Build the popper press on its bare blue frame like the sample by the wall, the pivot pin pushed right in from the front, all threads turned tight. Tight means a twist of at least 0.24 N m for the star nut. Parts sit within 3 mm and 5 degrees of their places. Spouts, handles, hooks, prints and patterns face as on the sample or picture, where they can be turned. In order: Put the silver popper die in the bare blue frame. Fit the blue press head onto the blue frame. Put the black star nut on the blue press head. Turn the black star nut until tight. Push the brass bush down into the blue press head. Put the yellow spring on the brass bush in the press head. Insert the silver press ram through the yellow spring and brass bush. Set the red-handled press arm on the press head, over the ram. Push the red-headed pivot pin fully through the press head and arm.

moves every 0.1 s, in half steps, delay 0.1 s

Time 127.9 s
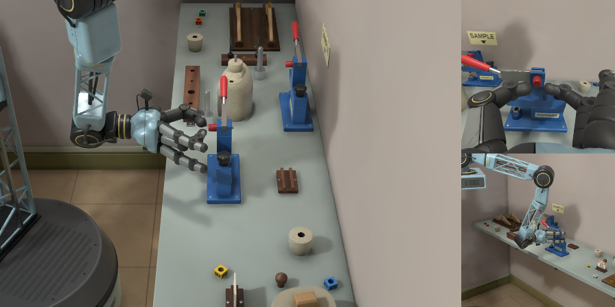C538 R489744588600501501501501400020t500477657i530619662m500520660r470618663e436634552

Rt500505500m500495500
R500500500t500505500i500502498
Rt500504500m500495500
Rt500503500m500495500
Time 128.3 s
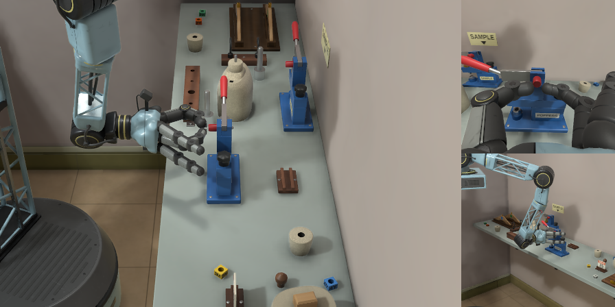C538 R489744588600501501501501400012t500481658i530625657m500516660r470625657e435635552

Rt500503500m500495500
Rt500504500m500495500
Rt500504500m500495500
Rt500504500m500495500
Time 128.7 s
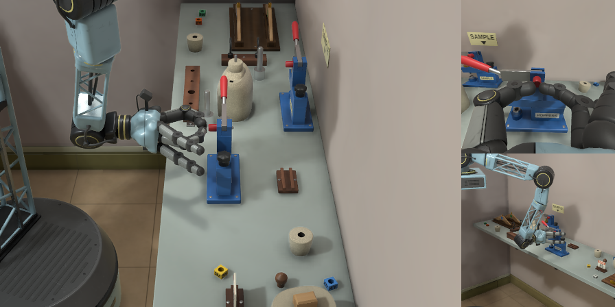C538 R489744588600501501501501400003t500484658i530625657m500510660r470625657e435635552

Rt500504500m500497500
R504500499497500500500t500505500
R508500501t500502499i500499501m500496498
R511500501i500494505r500496503
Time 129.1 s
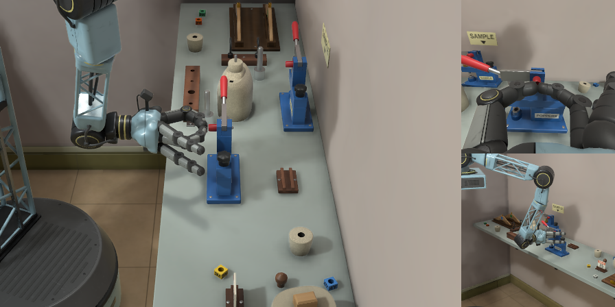C538 R489744588600501501501501400000t500488659i530625657m500508661r470625657e436635552

R511500501t500501498i500493506r500494505
R513500500t500504497i500492506m500491495r500493506
R517500499t500511493i500492506m500481488r500492506
R518498500t500517489i500492506m500472480r500492506
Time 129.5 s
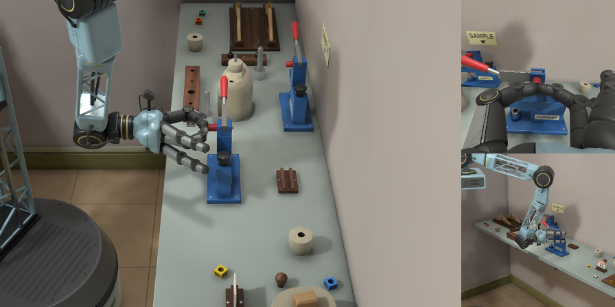C538 R491744588600501501501500400000t500488656i530617663m500507659r470618662e436635552

R521498501t500517489i500492505m500472480r500492506
R524498501t500517490i500492505r500492505
R527498501t500516491i500492505m500473482r500492505
R531498500i500492505r500493504
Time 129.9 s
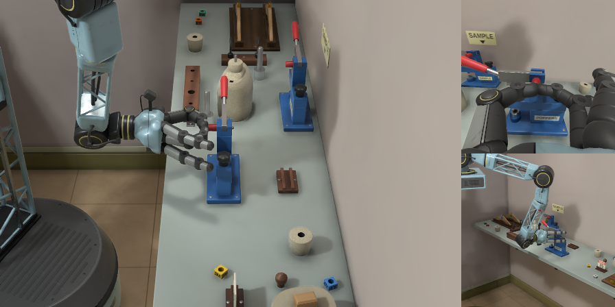C538 R491744588600501501501500400000t500490654i530607670m500506657r470608670e436634552

R535498502i500492505r500492504
R540498501i500493503m500473483
R544498500t500516492r500494503
R503502500500500500500i500497501r500495502
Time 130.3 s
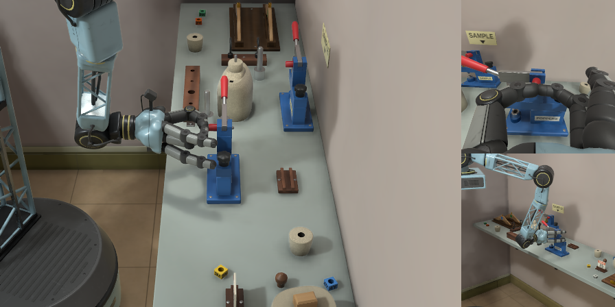C538 R492744588600501501501500400000t500490653i530599675m500506656r470600674e436634552

R503500500i500498501
hold
hold
R508498501
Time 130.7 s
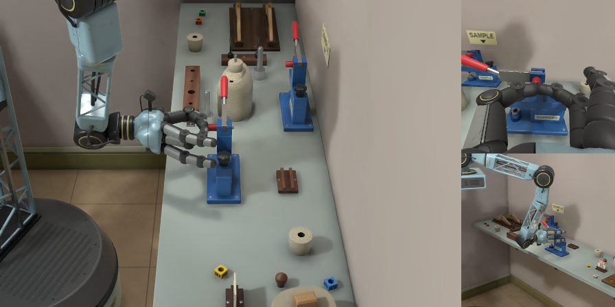C538 R491744588600501501501500400000t500490655i530595676m500506657r470595676e436634552

hold
R502498499
R479498499
R456498500m500473481e466510471
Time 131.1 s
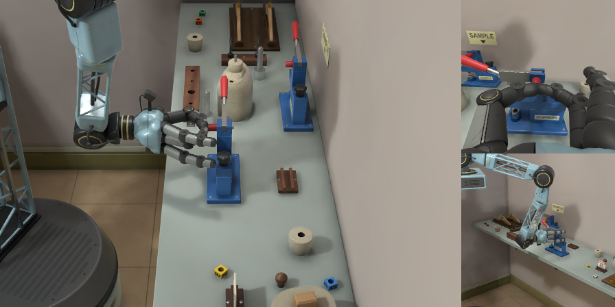C538 R491744588600501501501500400000t500490656i530595676m500506658r470595676e436634552

R440500500m500473480e447520458
R446498497e445518457
R469500500e464514475
hold
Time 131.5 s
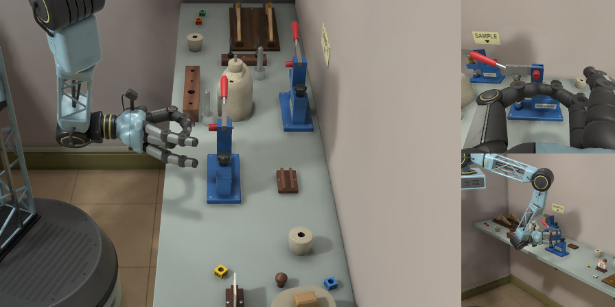C538 R480743588600501501501500400000t500490656i530595676m500506658r470595676e427637545

R501502502
Rt500516489i500499500m500474480r500498501
R494498499499500498500t500513491i500497501m500477483r500497501
R477492501t500500497i500508496m500493493r500508496e468504477
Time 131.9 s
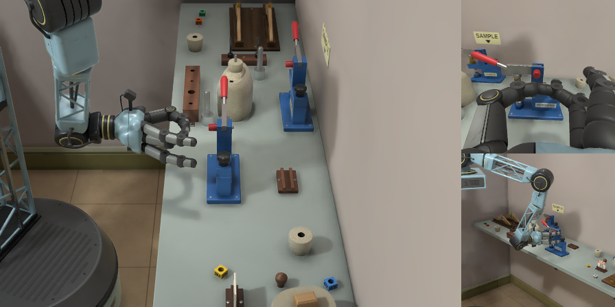C538 R480744588600501501501500400000t500490656i530594676m500506658r470594676e426637544

R459486500t500481502i500521489m500518502r500521489e448502462
R443480497t500472505i500529482m500533504r500529482e436498454
R440480500t500474505i500522485r500519487e432500455
R449482500t500484502m500518502r500511491e447500466
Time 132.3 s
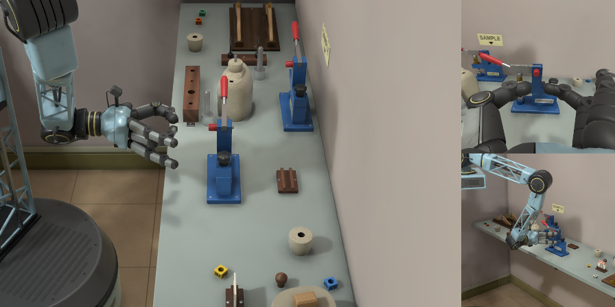C538 R470741588600501500500500400032t500471659i530617663m500527661r470617663e417638537

R460486499t500493500i500504496m500506500
R479494499t500498499i500502498m500501500
Ri500503497
Rt500501500m500499500r500501499
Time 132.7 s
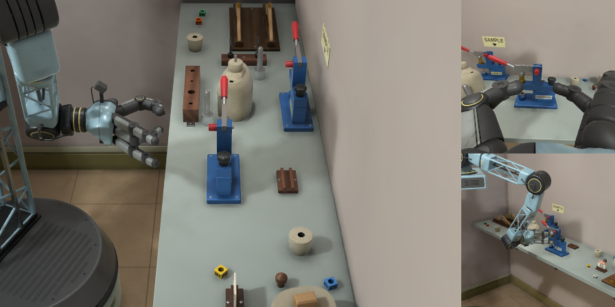C538 R463738588600501501501500400053t500461659i530622660m500537662r470624658e409637533

hold
hold
Rt500501500m500499500
hold
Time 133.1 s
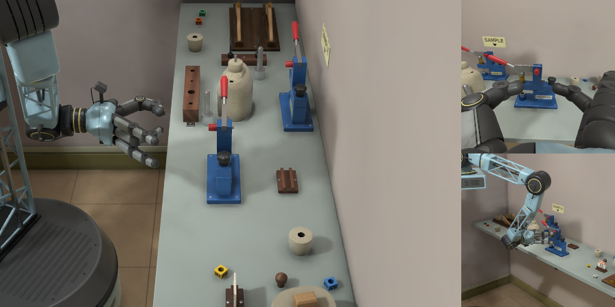C538 R463739588600500501501500400052t500461659i530622659m500536662r470625657e409638533

Rt500501500
hold
hold
hold
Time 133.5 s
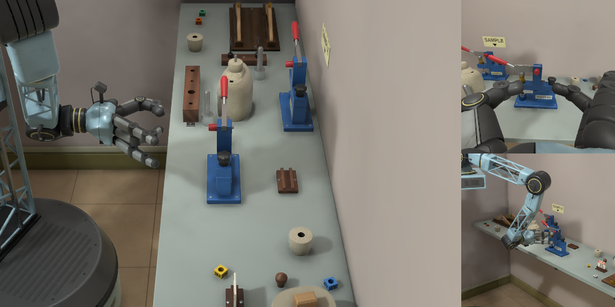C538 R463739588600500501501500400051t500462659i530622659m500536662r470625657e409638533

done
